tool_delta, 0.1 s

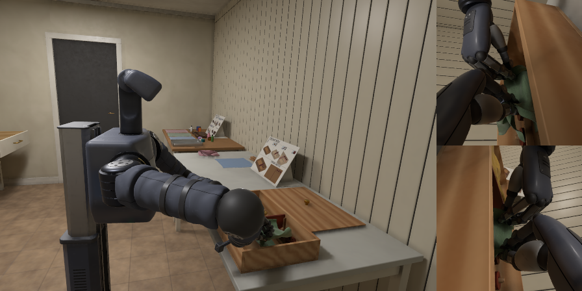R 193 527 870, 67 68 31, -6 -36 93, 0, tips 17 44 125, 22 56 127, 4 49 126, -13 47 122, -28 49 109. L 170 527 949, 71 69 10, -37 25 89, 0, tips 15 -45 125, 23 -55 127, 4 -53 128, -13 -47 122, -28 -48 109. Base. Camera 605, 1 21 98, 100 -4 0

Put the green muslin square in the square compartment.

R510495494501501499500t503536478i496474488m502487492r500500500l500501500 L511503494499500500500t505461478i496527487m501516492r500500500l500500500 B500500500
